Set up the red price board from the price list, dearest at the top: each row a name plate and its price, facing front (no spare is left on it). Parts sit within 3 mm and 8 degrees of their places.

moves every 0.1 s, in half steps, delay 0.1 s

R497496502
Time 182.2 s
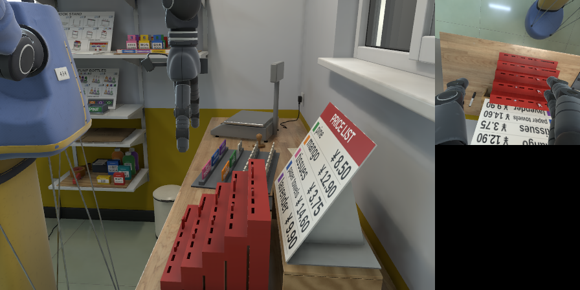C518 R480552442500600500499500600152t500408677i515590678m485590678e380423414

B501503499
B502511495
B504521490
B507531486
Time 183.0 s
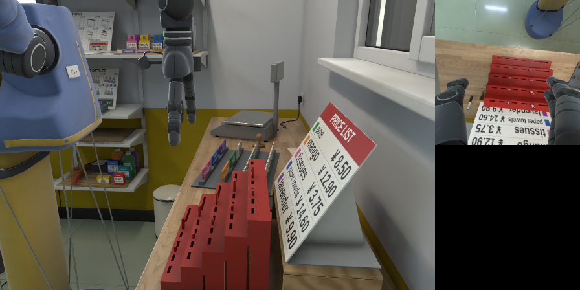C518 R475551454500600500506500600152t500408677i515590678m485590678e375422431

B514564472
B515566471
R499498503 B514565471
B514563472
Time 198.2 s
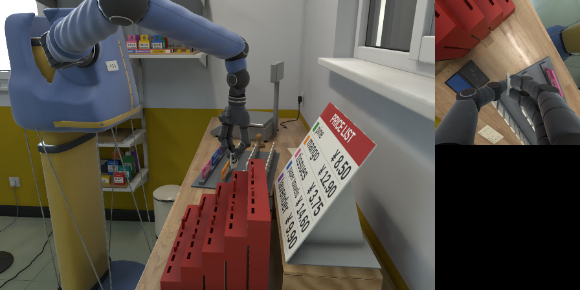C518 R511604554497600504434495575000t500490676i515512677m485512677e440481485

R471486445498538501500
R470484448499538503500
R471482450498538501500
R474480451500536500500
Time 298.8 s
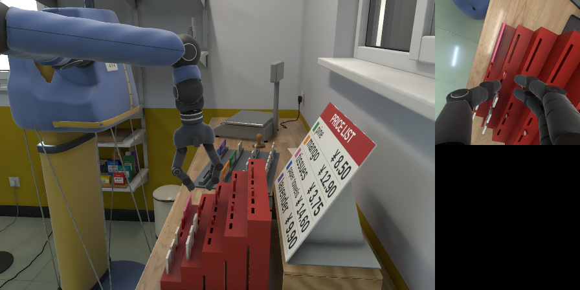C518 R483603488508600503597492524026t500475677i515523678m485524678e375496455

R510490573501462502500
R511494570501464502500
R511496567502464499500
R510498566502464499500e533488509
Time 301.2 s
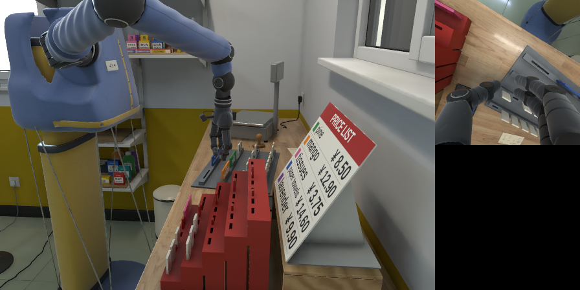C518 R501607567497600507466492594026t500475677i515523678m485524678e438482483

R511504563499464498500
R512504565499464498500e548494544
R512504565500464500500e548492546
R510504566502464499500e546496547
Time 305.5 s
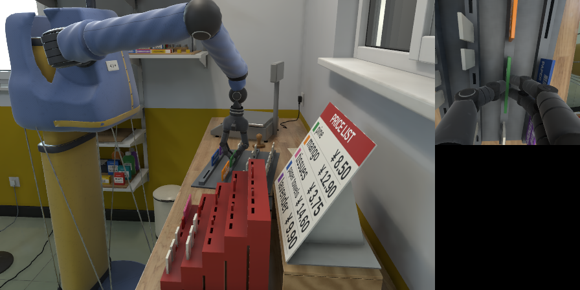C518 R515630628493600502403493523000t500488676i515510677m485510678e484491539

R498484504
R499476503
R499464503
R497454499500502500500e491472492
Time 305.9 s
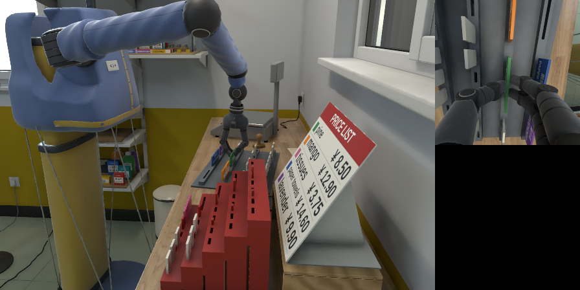C518 R515626627493600502403493523000t500488676i515510677m485510678e483490539

R496442489500508500500e483460482
R492436474500516500500
R488442459500526500500
R483456447501532502500
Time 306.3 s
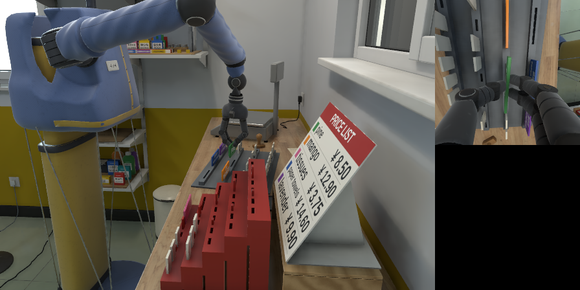C518 R514614623494600502405494532000t500488676i515510677m485510678e479481534

R482470441499536503500
R484478445498536501500
R485484451498536501500e466500446
R485488453500538500500e464502447
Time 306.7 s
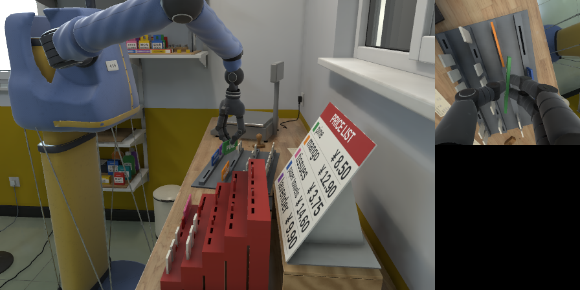C518 R510608611495600504417493556000t500488676i515510677m485510678e471479520

R485490453500536500500
R486490452499536503500
R486490452499536503500
R486492455500536500500
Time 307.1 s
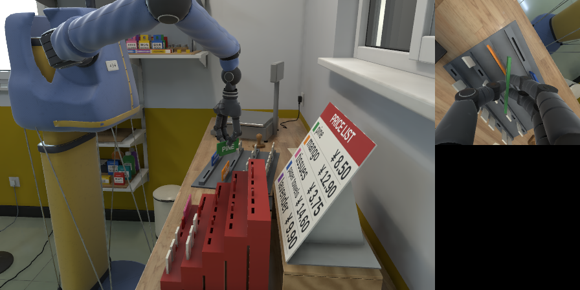C518 R507607600495600506436493576000t500488676i515510677m485510678e464480509

R487494457500536500500
R485494458498536501500e464506458
R485494458498536501500e464504461
R488494459498538501500e463506459
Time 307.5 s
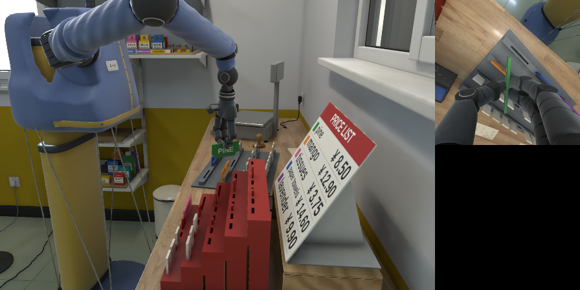C518 R504606590497600507459493591000t500488676i515510677m485510678e456481499

R488494459500536500500e461508460
R486494460500536500500
R486492460498536501500
R486492460498536501500
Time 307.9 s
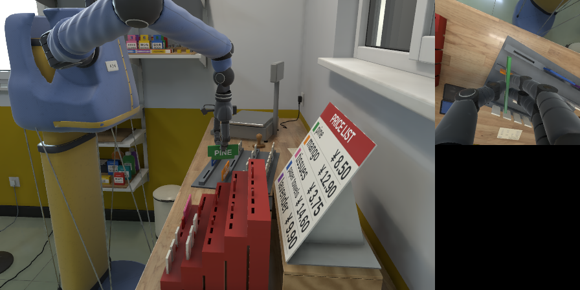C518 R502605580499600507486492599000t500488676i515510677m485510678e447482491

R487492461500536500500
R486494460500536500500
R486492460500536500500
R486492460498538501500e458502467
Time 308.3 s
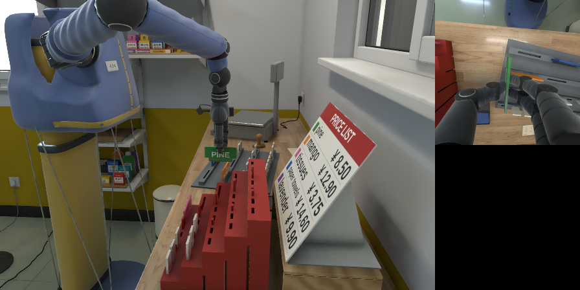C518 R499604570501600508513492599000t500488676i515510677m485510678e439484483

R487490461498538501500e460500470
R487490461498536501500e460506470
R486490460499536498500e454508469
R486490460499536498500
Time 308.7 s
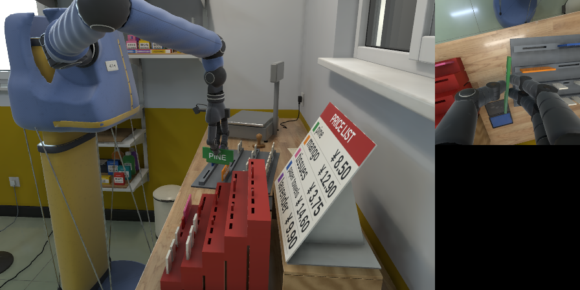C518 R496602561503600507540493591000t500488676i515510677m485510678e430485477

R484490461500536500500
R486490460498536501500
R486490460498536501500
R488490459500536500500
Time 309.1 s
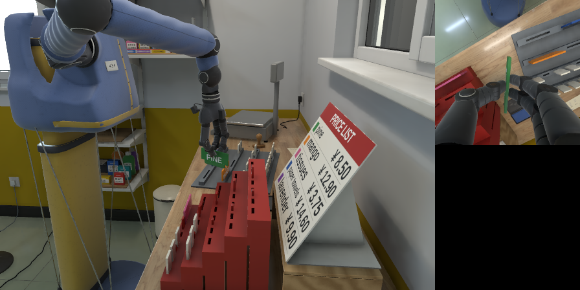C518 R494601551505600505564493577000t500488676i515510677m485510678e421486472

R488492459500536500500e457506478
R487492457500536500500e455504478
R487494457498536501500e456508477
R486496455498538501500e457512478
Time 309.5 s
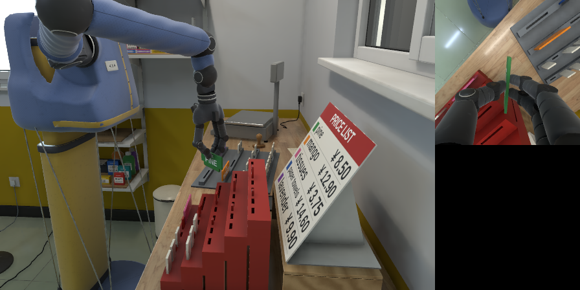C518 R491600540506600504584493554000t500488676i515510677m485510678e410488466

R487498454498538501500e458510480
R489498453499536498500
R488502451499536498500
R487506450498536501500
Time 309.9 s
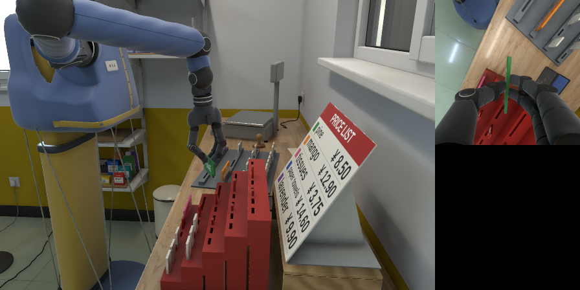C518 R489600531507600503595492531000t500488676i515510677m485510678e403489463

R490508446498536501500
R491510445500536500500
R490516446500534500500e459516485
R490520446499530498500e466518490
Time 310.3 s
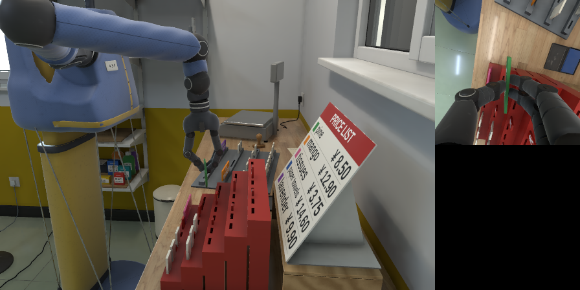C518 R486603518507600501600493505000t500488676i515510677m485510678e395493460

R493524451497520499500e471518489
R492528458498510501500e476520491
R495528475e484516493
R497522490
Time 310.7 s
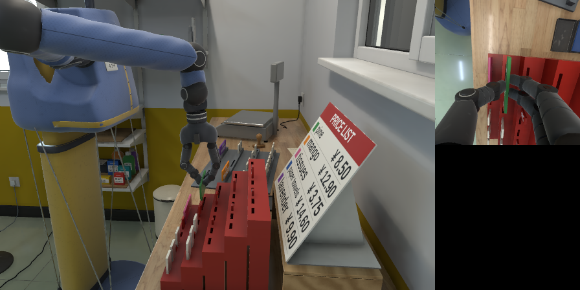C518 R485609508507600500599493492000t500488676i515510677m485510678e389496458

R497512499
R499506503499500498500
hold
hold
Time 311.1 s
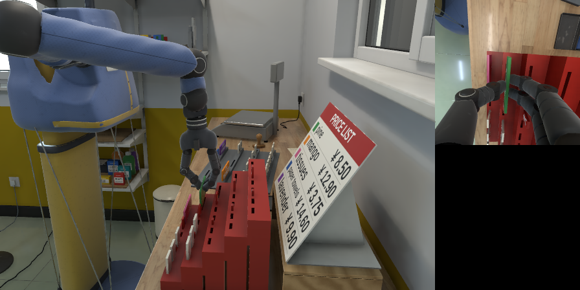C518 R485613507507600499599493492000t500488676i515510677m485510678e389498457

Rm500480490
hold
hold
hold
R498496504
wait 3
R499500503
R498504501
R498506501
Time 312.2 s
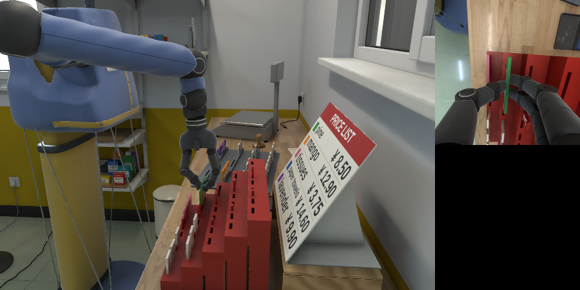C518 R485613507507600499599493492000t500488676i515510677m485510678e388498457

R498506501
R498506504
R498506504
R499508503
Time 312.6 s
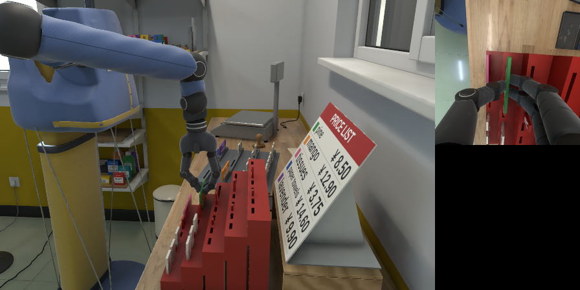C518 R485615507507600499599493492000t500488676i515510677m485510678e389499457

R499508503
R498508504
R498506504
R499504503
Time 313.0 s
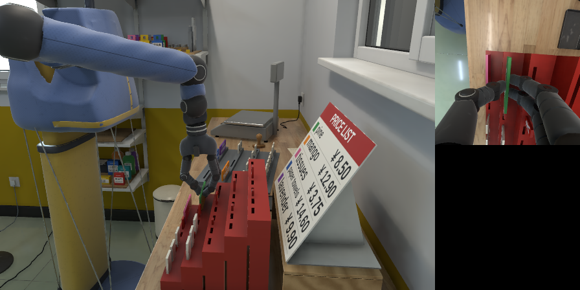C518 R485617506507600499599493492000t500488676i515510677m485510678e389500457

R499502503
hold
hold
Rt500513494i500490496m500490495
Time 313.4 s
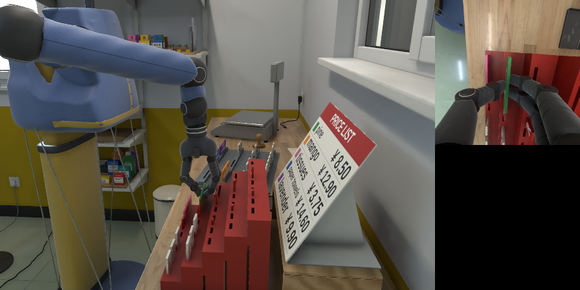C518 R485618506507600499599493492000t500488676i515510677m485510678e389500457

R498496504t500500499i500499500m500499500
R498494504t500498500i500501500m500501500
R499492503t500498500i500503500m500502500
R499486503t500497500i500504500m500504500
R499478503t500493500i500508500m500510500
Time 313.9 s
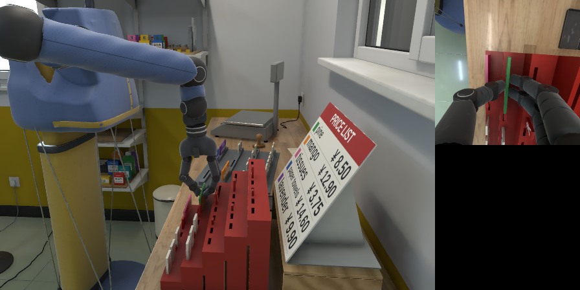C518 R485617506507600499599493492005t500485676i515513678m485512678e389500457

R500466507500496500500t500490500i500510500m500511500
R502458515500492500500t500493500e498482501
R508462530500484500500
R516472544500474500500
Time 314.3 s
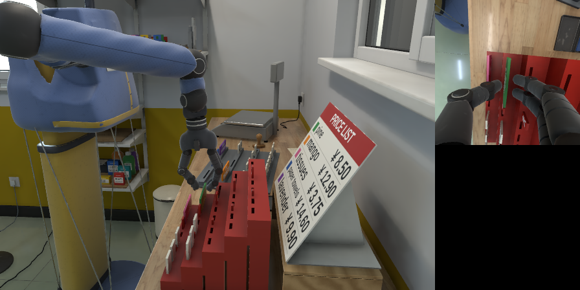C518 R485612508508600500600492495023t500476676i515522678m485522678e388498457

R521482552500466500500
R519486553500464500500
R518488552500462500500e539484515
R517488550500462500500e540482516
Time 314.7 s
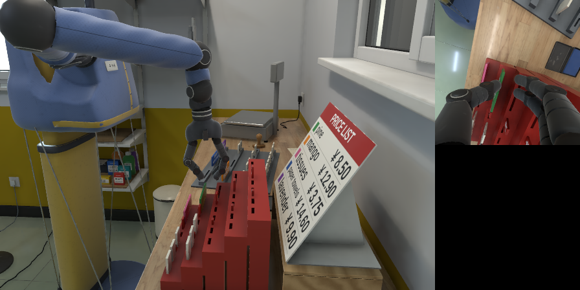C518 R490607519508600502597492521025t500476676i515523678m485524678e398493461

R517488550500462500500e539492515
R516492548500464500500e535498512
R517494546500464500500e537492516
R516494544500462500500e534494515
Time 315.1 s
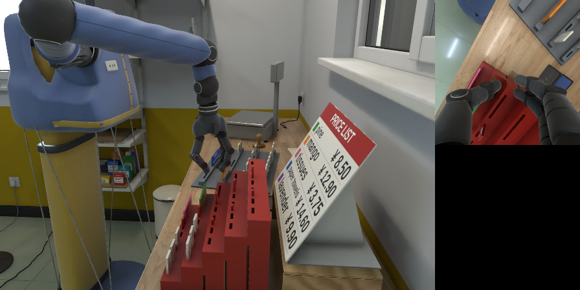C518 R494606528507600503589493545025t500476676i515523678m485524678e405491463

R516494544500462500500e534496515
R516496544500462500500e534496515
R516496544500464500500e535496517
R515498542500464500500e536498518
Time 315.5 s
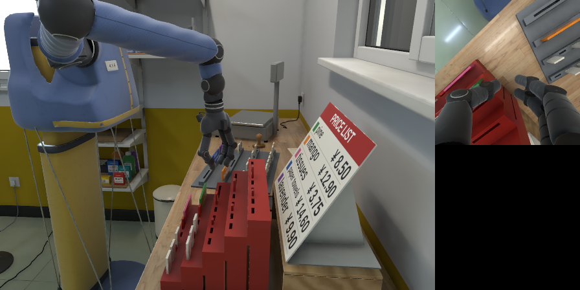C518 R498605537505600505573493568025t500476676i515523678m485524678e414489467

R516500539500464500500e532498516
R517502541502462499500e534498519
R515502542500462500500
R515502542500464500500
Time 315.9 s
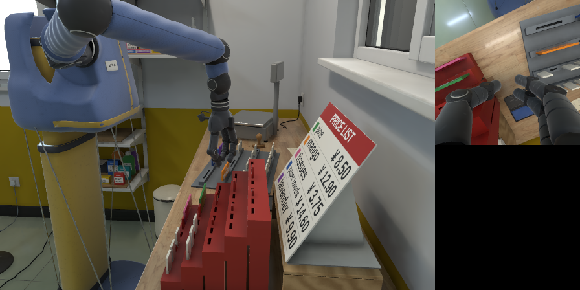C518 R502606545504600506551493586025t500476676i515523678m485524678e422488472

R514504540500464500500
R516506539500462500500
R516504539500462500500
R516504539500464500500e535496524
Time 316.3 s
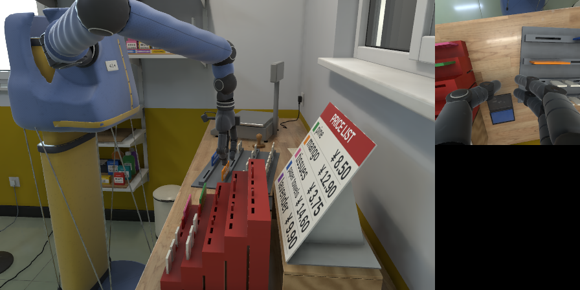C518 R505608554501600507525493597025t500476676i515523678m485524678e431487477

R516502539502464499500e534494527
R517500541502462499500
R516500539500462500500
R514500540499464498500
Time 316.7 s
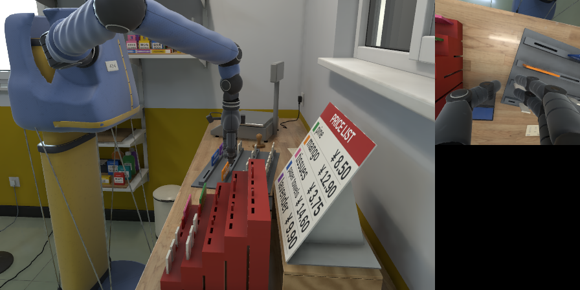C518 R509609562499600508497492600025t500476676i515523678m485524678e439485483

R515500542499464498500
R515500542500462500500
R517500541500462500500e535490533
R517500541500464500500
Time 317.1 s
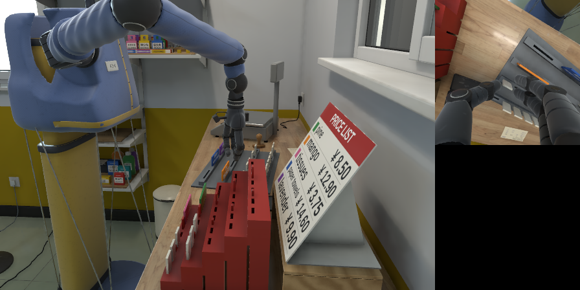C518 R513609570497600507469493595025t500476676i515523678m485524678e447484491

R516502544500464500500
R515504542500464500500
R516504544499462498500
R517504546499462498500
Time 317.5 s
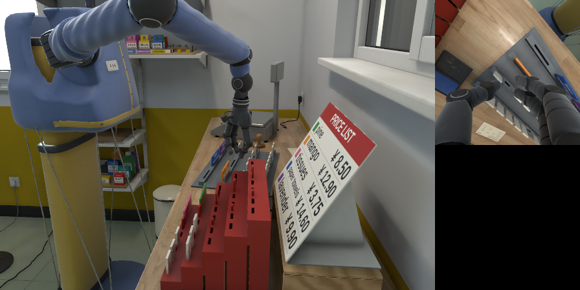C518 R517610579495600506445493583025t500476676i515523678m485524678e455482499

R517506546500464500500e536496542
R517506546500464500500e535496544
R518508547500462500500e535498544
R519510549502462499500e534500547
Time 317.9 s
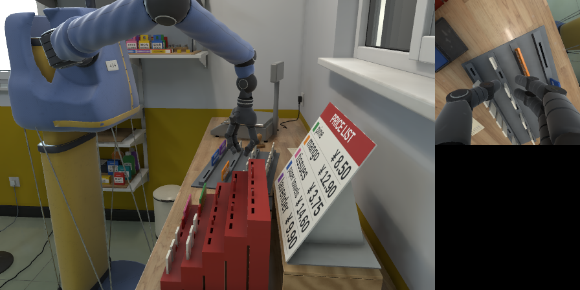C518 R521612588494600504424493564025t500476676i515523678m485524678e464481509

R520510551502464499500e535502549
R520512551499464498500
R519512553499466498500
R518516552500470500500
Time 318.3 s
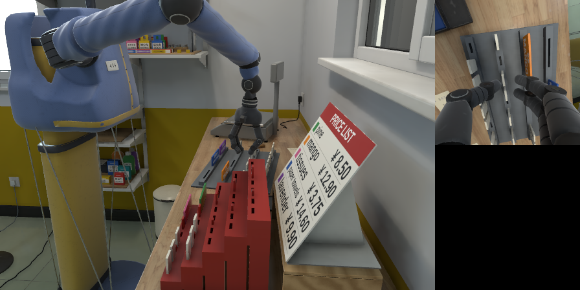C518 R526615599493600503409493540025t500476676i515523678m485524678e472480520

R516518548500478500500
R516520544499486498500
R512520532
R506518518
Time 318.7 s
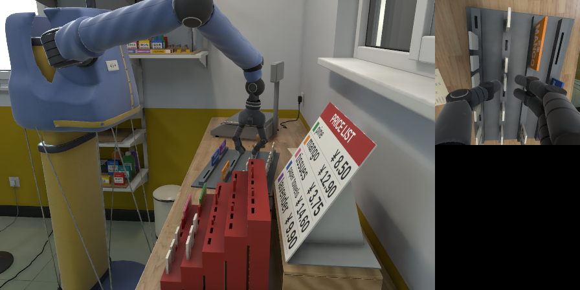C518 R530619609492600501403492523025t500476676i515523678m485524678e478483531

R500512507502500499500
R498506504
hold
hold
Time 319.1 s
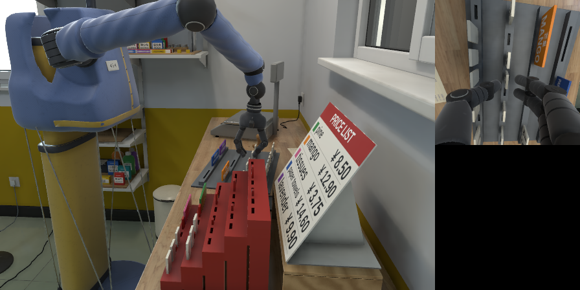C518 R531623611493600501403493523025t500476676i515523678m485524678e480485533

R499498503
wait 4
R498498501
hold
hold
hold
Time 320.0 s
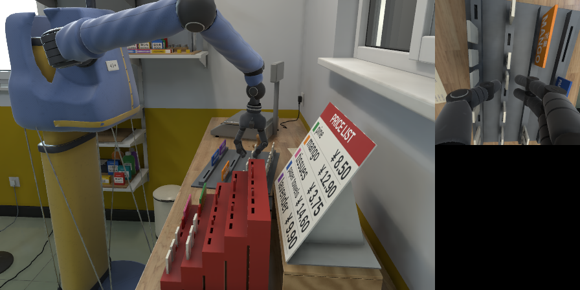C518 R531623611493600501403493523025t500476676i515523678m485524678e480485533

R498508504t500504500i500495500m500495500
R498518504
R497524502m500495500e507516508
R498524501t500504500i500495500m500495500
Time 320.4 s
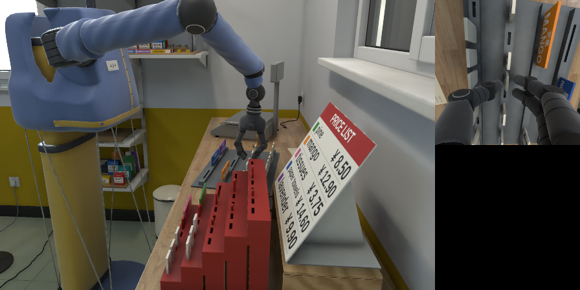C518 R531627611493600501403493523017t500479676i515519678m485519678e480487533

R499518503i500495500m500495500
R498510504t500504501i500495500m500495500
Rt500504501i500495500m500495500
Rt500504500i500495500m500495500
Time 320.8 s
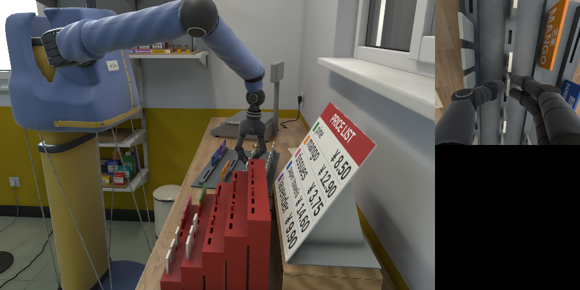C518 R531630611493600501403493523008t500484677i515514678m485514678e481489534

Rt500506500i500495500m500495500
Rt500503500i500495500m500495500
Rt500505498i500496498m500496498
R499498503t500514493i500489495m500489495
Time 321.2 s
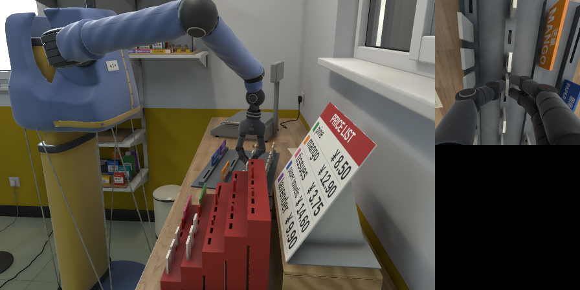C518 R531630611493600501403493523003t500486678i515511679m485511679e481489534

R499496503t500524487i500482491m500482491
R499492503t500526485i500481490m500481490
R498484501t500526486i500480490m500480490
R498476501
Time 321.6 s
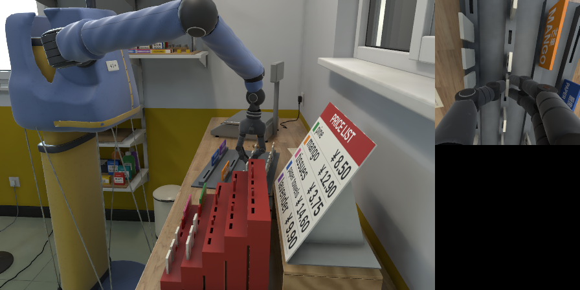C518 R531629611493600501403493523000t500488676i515510678m485510678e481489534

R497464502t500525487
R495454503500502500500
R487442498500506500500
R473432490498510501500e477460476
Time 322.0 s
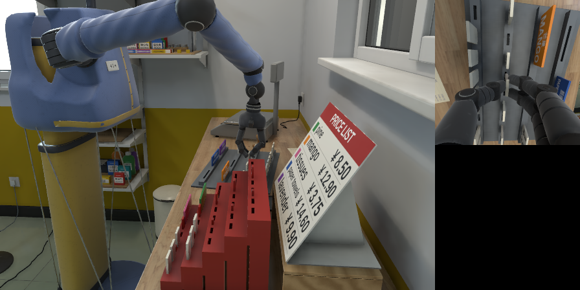C518 R530621611493600502403493524000t500488676i515510678m485510678e479485532

R454430473498520501500e464460454
R439436454500530500500e449470428
R441448437500536500500e442478420
R450462430501538502500
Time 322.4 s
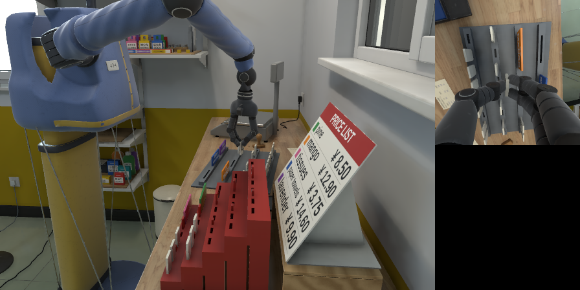C518 R520607603495600503409494540000t500488676i515510678m485510678e471476521

R463470424499538503500
R472476424499538503500
R479478427499538503500
R483478427499536503500e444502440
